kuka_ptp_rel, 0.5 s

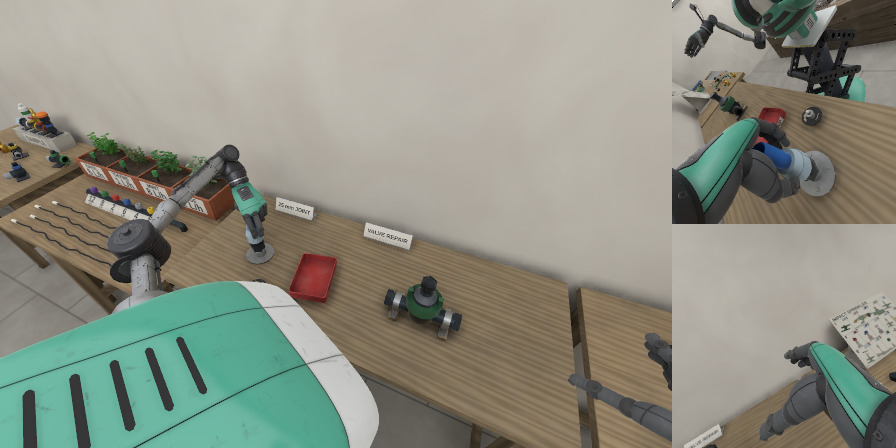R joints 6 45 52 138 -105 67 -114, 441 -331 315, 61 70 -37, 79 -54 28, 96, tips 15 -12 123, 21 106 124, 4 106 125, -13 107 122, -28 104 102. L joints 107 73 -88 63 124 -112 -108, 449 480 117, 1 -1 -100, 30 95 0, 47, tips 15 -16 124, 24 -77 125, 6 -78 125, -10 -42 57, -22 -41 52. Torso joints 193. Base. Camera 80 -144 748, 57 46 -68, 60 -80 -4

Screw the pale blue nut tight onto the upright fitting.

R: PTP_REL {A1 -0.02, A2 -0.05, A3 0.08, A4 0.05, A5 0.04, A6 0.04, A7 -0.02}
L: PTP_REL {A1 -1.76, A2 11.49, A3 2.71, A4 12.98, A5 1.54, A6 18.04, A7 26.65}
L: GRIP(50.7)
L: SET_ring({ring_x 0.2, ring_y 2.0, ring_z 7.7})
L: SET_little({little_x 1.0, little_y 1.3, little_z 6.7})
